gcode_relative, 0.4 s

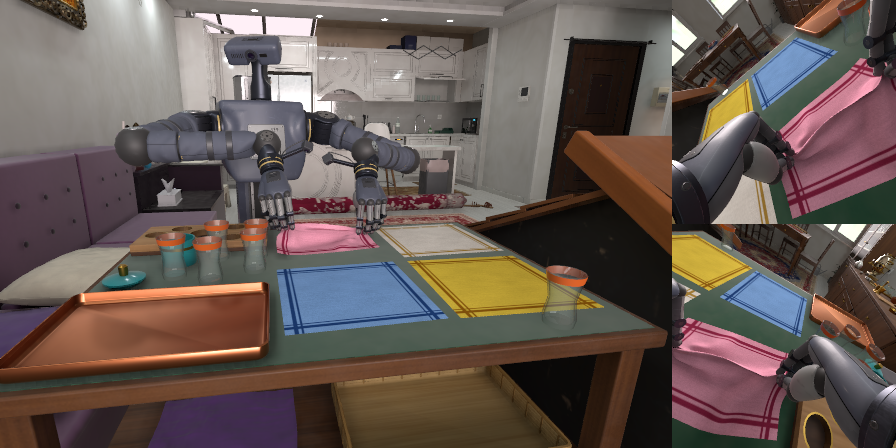R 545 -44 52, 8 18 -98, 97 -26 3, 0, tips 14 45 122, 19 56 125, 3 52 124, -13 50 122, -28 52 109. L 578 134 28, 0 -7 -100, -97 25 -2, 0, tips 15 -35 123, 21 -47 124, 3 -44 124, -13 -47 121, -28 -49 109. Base. Camera 1399 -272 286, -89 37 -26, 38 93 0

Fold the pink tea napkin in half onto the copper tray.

T1 G91 G1 X-4.0 Y1.5 Z12.9
T2 G91 G1 X0.9 Y1.0 Z23.1 A-2.1 B0.1 C0.0 S0.0
